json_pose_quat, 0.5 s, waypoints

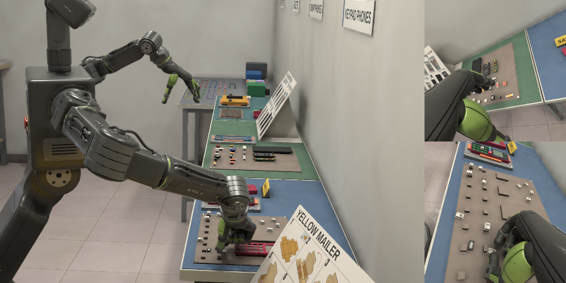R 374 -385 895, -20 16 -97, 70 71 -2, 5, tips 17 33 106, 18 61 108, 6 43 74, -10 40 66, -21 39 60. L 448 304 1145, 0 0 -100, -100 0 0, 96, tips 15 12 123, 21 -106 124, 4 -106 125, -13 -107 122, -28 -104 102. Base. Camera -83 -1639 1505, 31 92 -24, 95 -31 3
{"right": {"position": [0.374, -0.385, 0.895], "rotation": [0.124, -0.376, -0.917, -0.039], "gripper": 0.005, "thumb": [0.017, 0.033, 0.106], "index": [0.018, 0.061, 0.108], "middle": [0.006, 0.043, 0.074], "ring": [-0.010, 0.040, 0.066], "little": [-0.021, 0.039, 0.060]}, "left": {"position": [0.448, 0.304, 1.145], "rotation": [0.000, 0.707, -0.707, -0.002], "gripper": 0.096, "thumb": [0.015, 0.012, 0.123], "index": [0.021, -0.106, 0.124], "middle": [0.004, -0.106, 0.125], "ring": [-0.013, -0.107, 0.122], "little": [-0.028, -0.104, 0.102]}, "base": [0.000, 0.000, 0.000]}

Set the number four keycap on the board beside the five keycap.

{"right": {"position": [0.376, -0.383, 0.895], "rotation": [0.003, -0.364, -0.931, 0.001], "thumb": [0.018, 0.033, 0.106], "little": [-0.022, 0.039, 0.059]}, "left": {"position": [0.447, 0.304, 1.145], "rotation": [0.000, 0.707, -0.707, -0.001]}}
